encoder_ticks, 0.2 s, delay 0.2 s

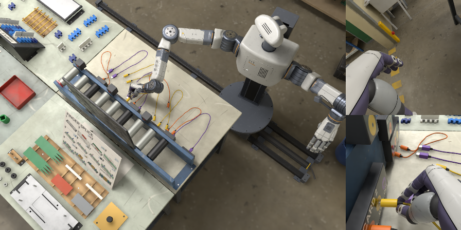R joints 103 67 -117 88 -136 82 -26, 596 -595 53, 56 -22 -80, -36 -93 1, 0, tips 12 40 124, 16 55 126, 6 43 72, -10 40 64, -21 40 57. L joints 129 66 -72 92 91 -110 26, 449 399 418, 0 0 -100, -100 0 0, 96, tips 15 12 123, 21 -106 124, 4 -106 125, -13 -107 122, -28 -104 102. Torso joints 575. Base. Camera 1171 134 1880, -31 -22 -93, -52 85 -3
3220,2815,714,3053,504,2980,1751,0,12,40,124,16,55,126,6,43,72,-10,40,64,-21,40,57,3511,2799,1232,3091,3086,800,2344,96,15,12,123,21,-106,124,4,-106,125,-13,-107,122,-28,-104,102,575,0,0,2048

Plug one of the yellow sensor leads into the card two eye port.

3198,2755,724,2980,531,2998,1780,0,16,53,121,19,40,120,6,43,67,-10,40,59,-21,41,54,3507,2795,1229,3086,3084,803,2343,96,15,12,123,21,-106,124,4,-106,125,-13,-107,122,-28,-104,102,575,0,0,2048
